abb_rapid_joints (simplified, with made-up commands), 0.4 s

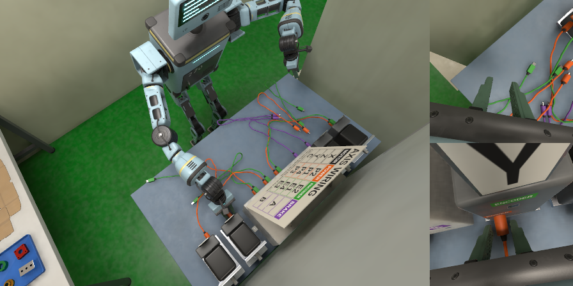R joints 94 32 -72 42 68 -54 11, 750 -385 47, 51 0 -86, 0 -100 0, 31. L joints 125 73 -103 129 67 -88 91, 448 378 172, 34 24 -91, 58 -82 0, 31. Torso joints 440. Base. Camera 894 -494 1198, -37 23 -90, 64 76 -7
T_ROB_R: MoveAbsJ [94.0,31.5,-71.6,41.8,67.6,-53.6,11.1], v10, fine, tool0;
T_ROB_R: g_MoveTo 31.2;
T_ROB_L: MoveAbsJ [124.9,73.1,-102.6,128.6,67.2,-87.5,91.5], v10, fine, tool0;
T_ROB_L: g_MoveTo 31.1;
Set_torso [440.3];
Set_base [0.0,0.0,0.0];

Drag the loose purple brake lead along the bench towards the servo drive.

T_ROB_R: MoveAbsJ [96.4,42.6,-74.9,64.1,66.4,-59.8,22.5], v300, fine, tool0;
